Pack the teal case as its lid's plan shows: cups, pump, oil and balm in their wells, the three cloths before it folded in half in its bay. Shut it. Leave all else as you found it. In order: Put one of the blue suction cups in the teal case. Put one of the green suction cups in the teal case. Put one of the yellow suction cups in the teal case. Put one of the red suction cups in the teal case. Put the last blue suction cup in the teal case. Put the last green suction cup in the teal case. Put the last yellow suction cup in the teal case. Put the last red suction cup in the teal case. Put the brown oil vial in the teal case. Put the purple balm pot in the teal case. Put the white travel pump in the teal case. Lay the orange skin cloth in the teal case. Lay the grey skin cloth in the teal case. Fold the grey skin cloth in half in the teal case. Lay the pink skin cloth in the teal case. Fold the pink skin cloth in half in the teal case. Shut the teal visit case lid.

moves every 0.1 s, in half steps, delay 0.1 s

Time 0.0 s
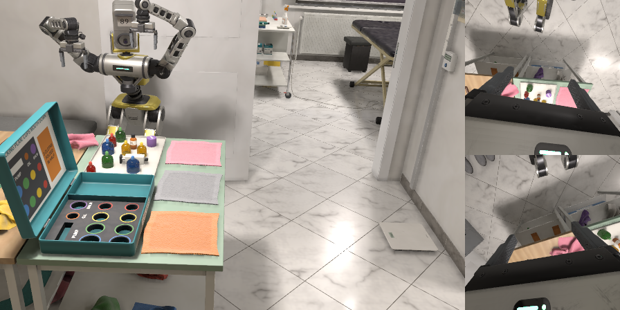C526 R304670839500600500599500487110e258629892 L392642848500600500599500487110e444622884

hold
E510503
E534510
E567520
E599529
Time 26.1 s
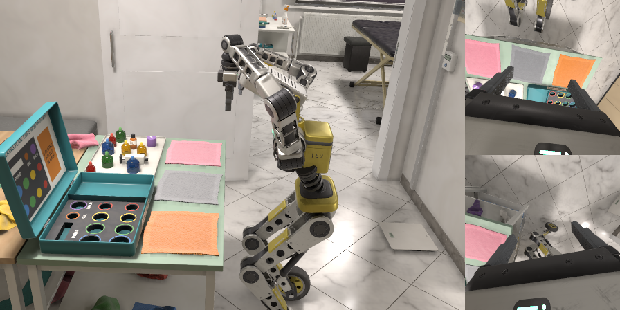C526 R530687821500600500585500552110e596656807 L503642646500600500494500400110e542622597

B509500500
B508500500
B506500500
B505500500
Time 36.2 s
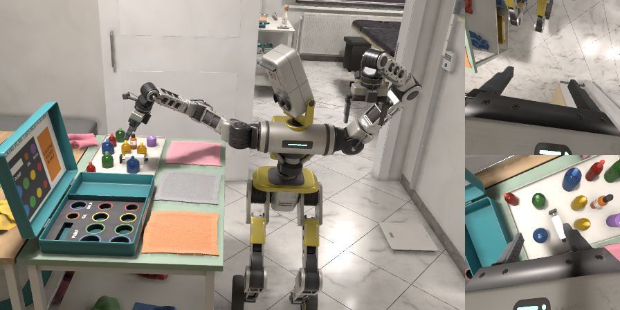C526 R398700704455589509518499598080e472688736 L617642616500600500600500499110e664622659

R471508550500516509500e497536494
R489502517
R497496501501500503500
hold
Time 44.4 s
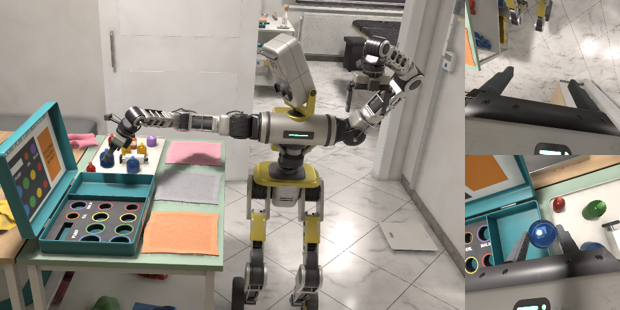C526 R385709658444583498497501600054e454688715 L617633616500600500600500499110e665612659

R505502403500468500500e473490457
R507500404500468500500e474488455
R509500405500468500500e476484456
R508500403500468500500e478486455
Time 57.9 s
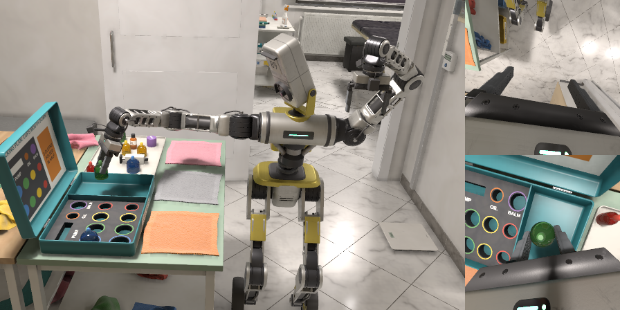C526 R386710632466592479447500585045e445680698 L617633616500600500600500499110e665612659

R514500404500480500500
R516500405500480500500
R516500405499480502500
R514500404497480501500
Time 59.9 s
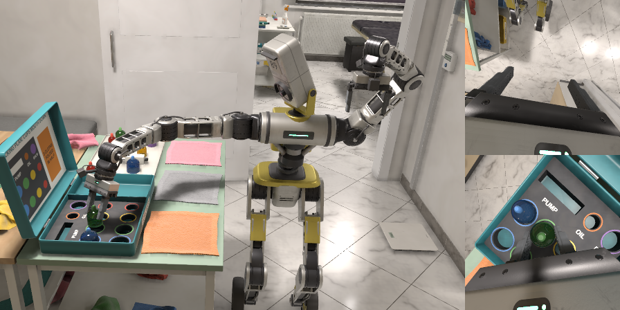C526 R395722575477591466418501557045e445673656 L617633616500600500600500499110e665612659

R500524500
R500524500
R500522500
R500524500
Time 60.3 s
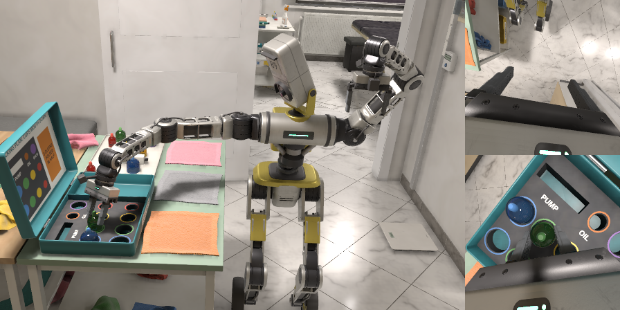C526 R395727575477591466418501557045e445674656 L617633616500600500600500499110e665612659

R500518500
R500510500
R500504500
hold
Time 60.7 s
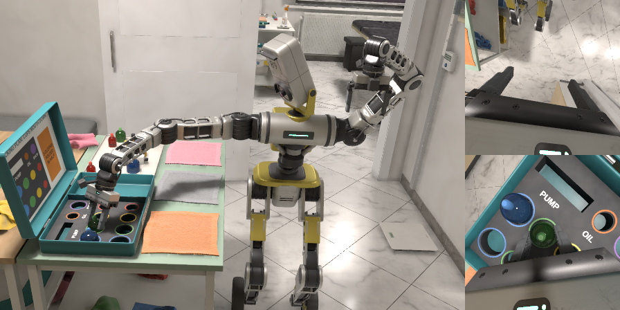C526 R395730575477591466418501557045e445675655 L617633616500600500600500499110e665612659

hold
R500500500499500502506
hold
hold
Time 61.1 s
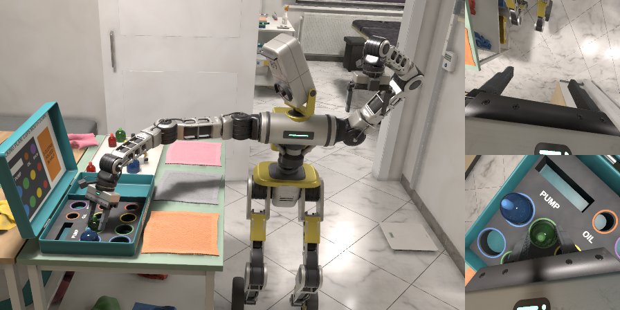C526 R395730575477591466418500557051e445675656 L617633616500600500600500499110e665612659

hold
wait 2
R500488500
R500476500
R500462500
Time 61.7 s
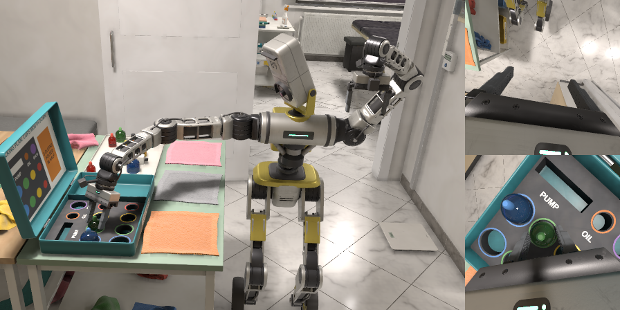C526 R395728575477591466418500557051e444674656 L617633616500600500600500499110e665612659

R500452500
R500448500
R501448503501500498506
R499456520501510498500
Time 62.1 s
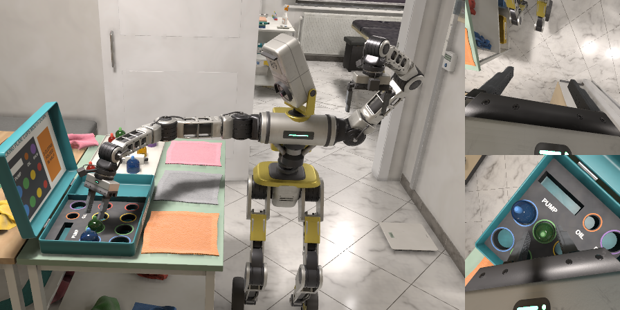C526 R395717575477591466418501557057e445672656 L617633616500600500600500499110e665612659

R497466541501522498500
R494480567499528497500
R495494588500530496500
R494502598502532496500
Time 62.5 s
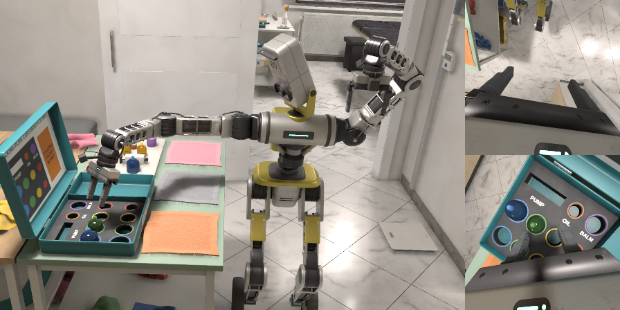C526 R394712589473592471430502572057e442673668 L617633616500600500600500499110e665612658

R494502598500532496500
R494502598500532496500
R494502598500532496500
R495502597502532496500e510520564
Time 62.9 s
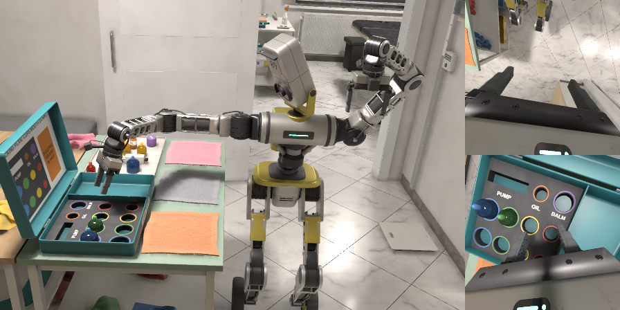C526 R393712608469592477447504585057e442676682 L617633616500600500600500499110e665612658

R496502597502532496500e514526564
R496502597500534496500
R495502599500534496500
R495502599503532495500
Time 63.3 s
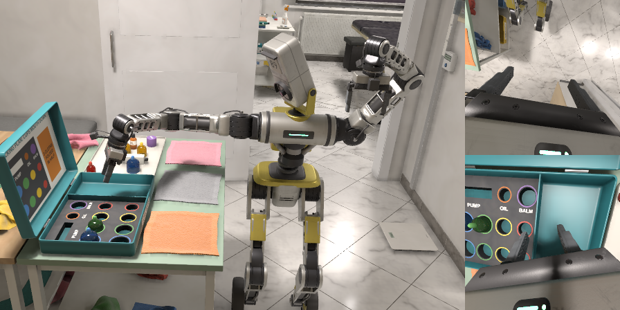C526 R392713632467593486474505596057e446681700 L617633616500600500600500499110e665612659

R494502598503532495500
R495502597500532496500e525518551
R496502597499532497500e523516546
R496502597500532496500e526512545
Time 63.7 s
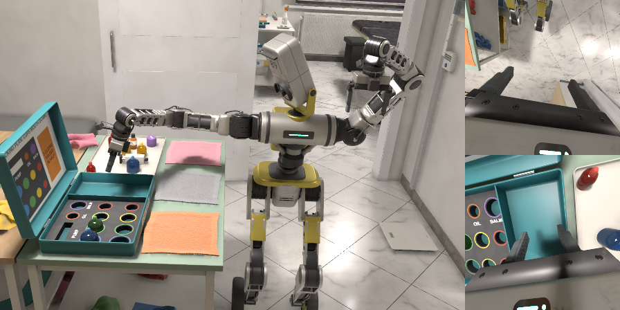C526 R391713654467594494498505600057e451683711 L617633616500600500600500499110e665612658

R495500599502532496500e524508540
R495502599502532496500
R496502597500532496500
R496500597500532496500
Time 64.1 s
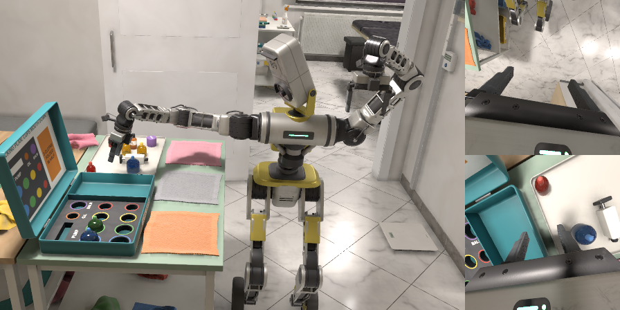C526 R390713673469595502519505598057e456685718 L617633616500600500600500499110e665612659

R496500597500532496500e524504528
R496502597502534496500e523504525
R497502596502534496500e523498525
R498502598502532496500e520498522
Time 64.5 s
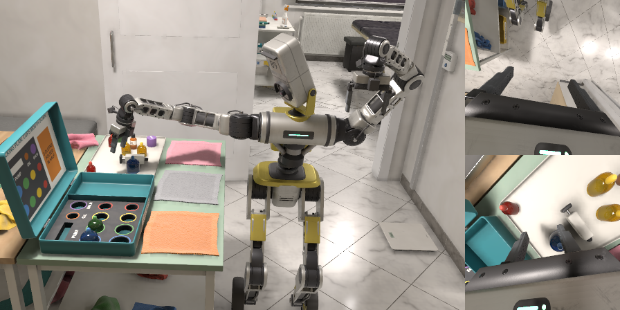C526 R389713697474596510546503589057e462685726 L617633616500600500600500499110e665612659

R498502598500532496500e518498518
R496502597499532497500e514492516
R497500596501532498500e511492513
R497500596502532496500
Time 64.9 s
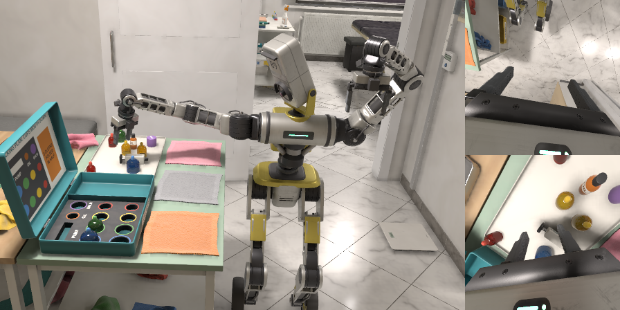C526 R389714719480597515566502575057e465684730 L617632616500600500600500499110e665612659

R497502591502532496500
R497508571501528498500
R499514545501520498500
R499510520501510498500
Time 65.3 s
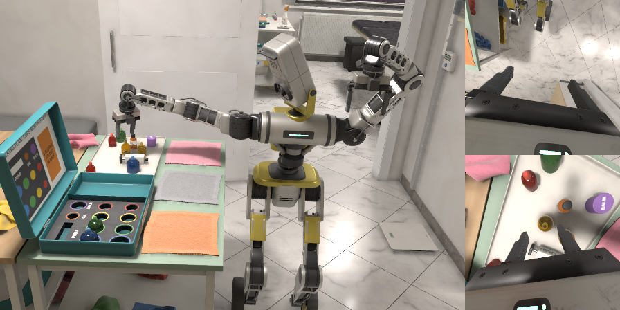C526 R388715734486597519580500560057e465681730 L617633616500600500600500499110e665612659

hold
hold
hold
R500526500
R500550500500502500500
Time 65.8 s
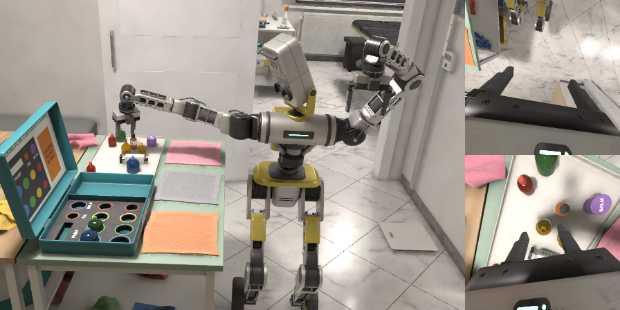C526 R388716735486597519581500559057e465682730 L617633616500600500600500499110e665612659

R500558500
R500554500502500501500e507534499
R500538500
R500522500
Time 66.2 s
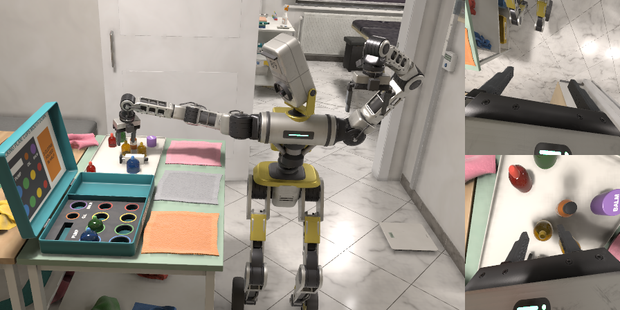C526 R388728735486597520581500558057e467688730 L617633616500600500600500499110e665612659

R500514500
R500512500
R500508500
hold
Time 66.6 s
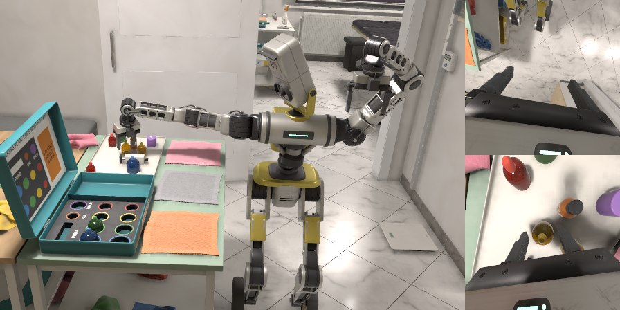C526 R388731735486597520581500558057e467689730 L617633616500600500600500499110e665612659

hold
R501500498500500500497
hold
R500500500500500500497
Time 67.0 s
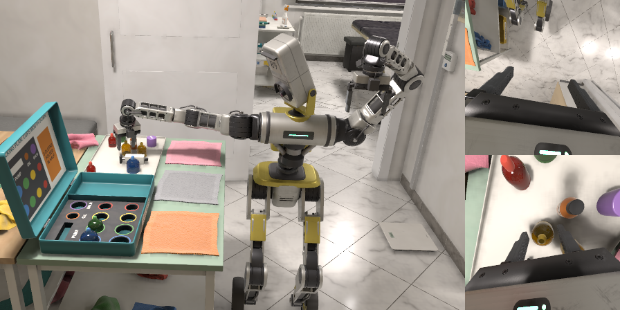C526 R388732735486597520581500558055e467689730 L617633616500600500600500499110e665612659

hold
R500498500500500500497
hold
R500500500500500500497
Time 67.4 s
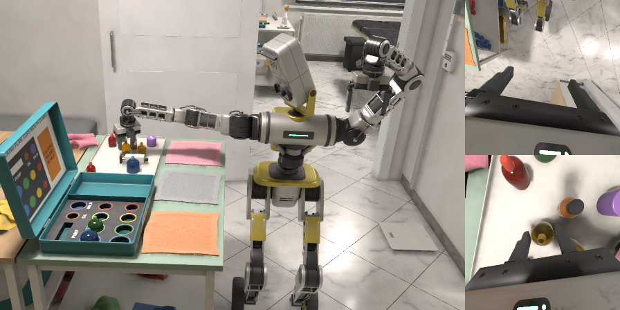C526 R388731735486597520581500558049e467689730 L617633616500600500600500499110e665612659

hold
R500500500500500500497
hold
R500500500500500500497
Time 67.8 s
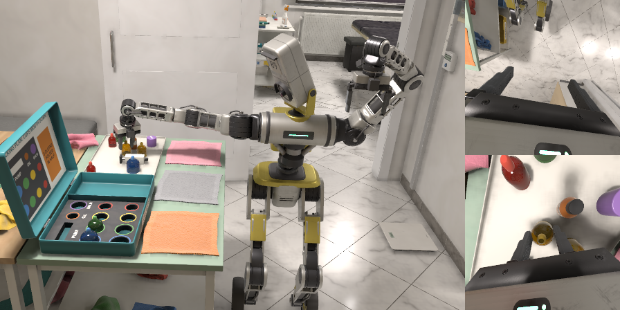C526 R388731735486597520581500558043e467689730 L617633616500600500600500499110e665612659

hold
R500500500500500500497
hold
R500500500500500500497
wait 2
R498490499
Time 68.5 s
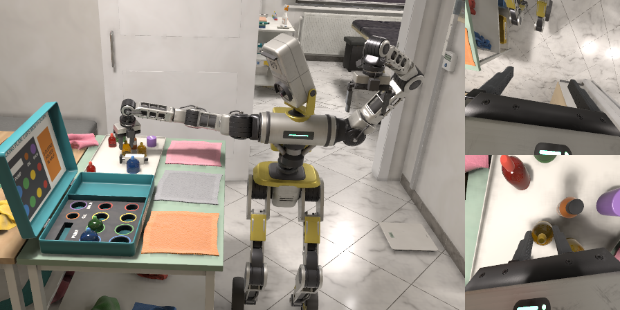C526 R388731735486597520581500558040e467689730 L617633616500600500600500499110e665612659

R497474501499500502500
R499454502
R502440501
R501432498
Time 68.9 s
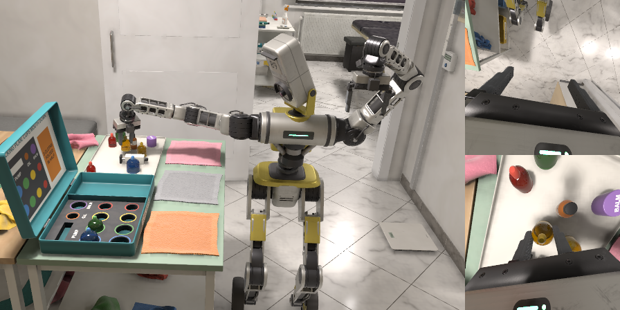C526 R388722735485597520581501558040e466685730 L617633616500600500600500499110e665612659

R500434496
R505446482500492500500e494478499
R510460460500482500500e502496501
R508478432500474500500
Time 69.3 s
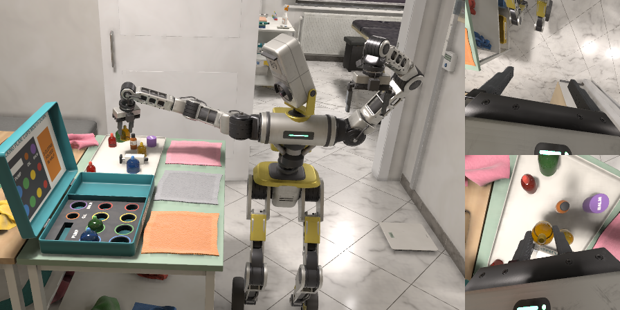C526 R389711732485597519579500562040e465680730 L617633616500600500600500499110e665612659

R504494410500468500500
R503502400501466498500
R503502400499468497500e484508483
R502502402498468499500e482510479
